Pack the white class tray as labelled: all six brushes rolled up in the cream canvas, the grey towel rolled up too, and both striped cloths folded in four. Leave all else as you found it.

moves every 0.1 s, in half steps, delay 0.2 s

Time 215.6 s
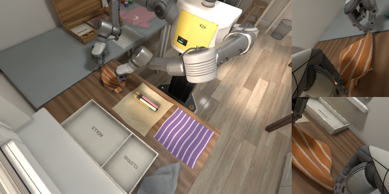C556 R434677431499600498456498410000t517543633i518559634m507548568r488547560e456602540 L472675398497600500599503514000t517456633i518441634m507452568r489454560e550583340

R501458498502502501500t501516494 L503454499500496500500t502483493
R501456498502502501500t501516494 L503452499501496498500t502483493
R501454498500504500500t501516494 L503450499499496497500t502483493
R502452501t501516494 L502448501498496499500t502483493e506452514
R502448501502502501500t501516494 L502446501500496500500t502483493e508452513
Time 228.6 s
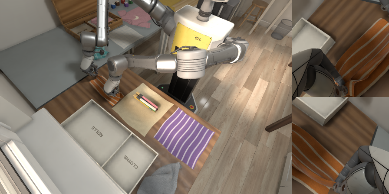C556 R427683414523593528441537428000t518545633i518558635m507548568r488547560e454573486 L464684378532592523575460552000t518456633i518441634m507452568r489454560e545592349

R508514502t501518493 L508512502t502483493
R504514499t501518493 L506512502t502483493
R504514499t501518492 L503512503t502483493
R504514501t501518492 L503512503499498502500t502483493
R503514503t501518492 L504512501497498503500t502483493
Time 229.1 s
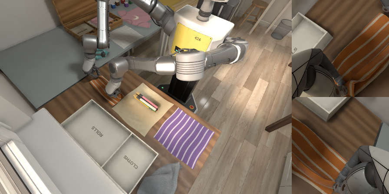C556 R428687414524593529441538429000t518545633i518558635m507548568r488547560e453574484 L465687379533591523575460552000t518456633i518441634m507452568r489454560e545594348

R502514501t501518493 L506510502496500505500t502483493
R502510501t501518493 L506506502t502483493
Rt501518493 Lt502483493
R504498501t501518493 Lt502483493
Rt501518493 L502498501t502483493
